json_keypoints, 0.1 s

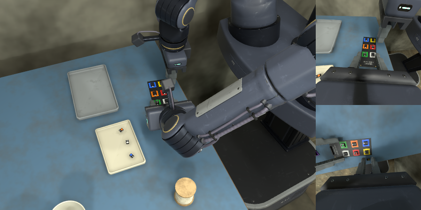R 402 -73 820, 0 0 -100, -28 -96 0, 17. L 464 -6 816, -23 -79 -57, -96 28 0, 42. Camera 736 463 1511, -30 -53 -79, -88 47 1
{"right": {"points": [401.5, -73.5, 940.0, 406.9, -55.8, 820.0, 396.6, -91.2, 820.0]}, "left": {"points": [491.1, 89.0, 884.5, 434.0, 3.0, 816.0, 493.2, -14.2, 816.0]}}

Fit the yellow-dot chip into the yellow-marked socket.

{"right": {"points": [402.8, -73.3, 936.5, 408.2, -55.7, 816.5, 397.8, -91.1, 816.5]}, "left": {"points": [489.8, 88.6, 876.4, 432.9, 4.2, 805.7, 492.1, -13.0, 805.5]}}
